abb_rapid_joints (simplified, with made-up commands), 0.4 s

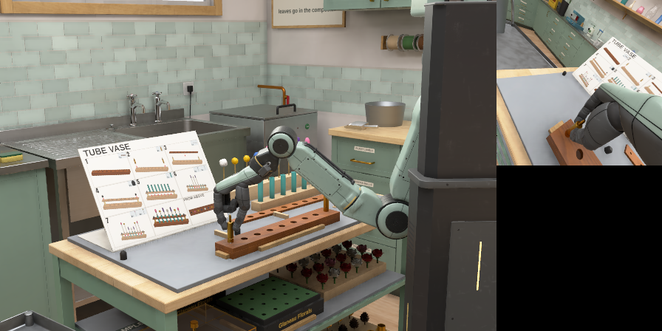R joints -84 11 119 -8 -91 13, 139 536 95, -2 7 -100, 35 94 6, 3, tips 19 40 149, 21 70 150, 8 54 84, -14 51 75. Torso joints 652. Base. Camera -1382 484 592, 98 0 -22, 0 -100 -1
MoveAbsJ [-84.4,11.0,119.3,-7.6,-90.6,12.6], v10, fine, tool0;
g_MoveTo 2.9;
Set_thumb [18.9,39.8,149.0];
Set_index [21.4,69.9,150.1];
Set_middle [8.1,53.8,83.8];
Set_ring [-13.5,50.5,75.0];
Set_torso [652.2];
Set_base [0.0,0.0,0.0];

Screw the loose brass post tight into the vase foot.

MoveAbsJ [-84.4,11.0,119.3,-7.6,-90.7,12.7], v10, fine, tool0;
g_MoveTo 10.0;
Set_thumb [17.2,35.6,149.0];
Set_index [23.8,75.0,150.2];
Set_middle [8.1,53.7,82.9];
Set_ring [-13.5,50.5,75.1];
